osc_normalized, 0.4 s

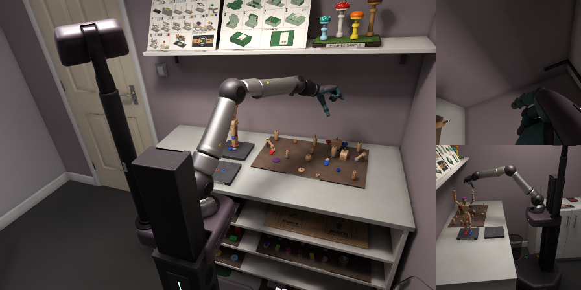R 698 -410 311, 4 -59 -81, 82 -45 36, 72, tips 15 -12 123, 15 105 124, 6 43 74, -10 40 66, -21 39 60. Base. Camera -616 -425 859, 78 38 -50, 38 -92 -10

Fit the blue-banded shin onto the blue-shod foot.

[0.028, 0.320, -0.246, 0.387, 0.155, 0.123, -0.49, 0.000, 0.000, 0.000, 0.000, 0.000, 0.000, 0.000, 0.000, 0.000, 0.000, 0.000, 0.000, 0.000, 0.000, 0.000, 0.000, 0.000, 0.000]
